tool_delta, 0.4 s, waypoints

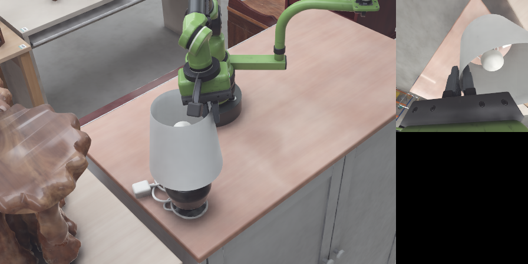R -12 704 859, 12 99 0, -99 12 -3, 8. Camera 978, -4 66 75, 100 5 0

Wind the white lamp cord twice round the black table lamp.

R455522497500488400498
